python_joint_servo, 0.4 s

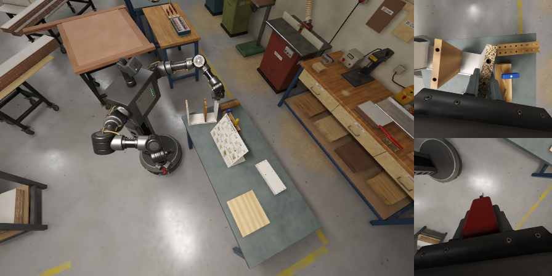R joints 144 40 -144 96 -74 37 -129, 506 -422 495, -1 1 -100, 99 -15 -1, 42. L joints 109 25 -136 74 -77 20 69, 581 409 304, -14 29 -95, 89 45 1, 16. Torso joints 868. Base. Camera 853 -677 1575, -14 45 -88, 93 36 4
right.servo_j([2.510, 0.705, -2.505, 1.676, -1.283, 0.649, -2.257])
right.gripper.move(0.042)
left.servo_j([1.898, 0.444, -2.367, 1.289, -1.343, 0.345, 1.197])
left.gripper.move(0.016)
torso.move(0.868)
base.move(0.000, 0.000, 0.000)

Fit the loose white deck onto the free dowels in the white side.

right.servo_j([2.514, 0.705, -2.506, 1.676, -1.286, 0.651, -2.259])
right.gripper.move(0.032)
left.servo_j([1.805, 0.427, -2.378, 1.196, -1.319, 0.340, 1.197])
left.gripper.move(0.000)
base.move(0.000, 0.000, -0.001)
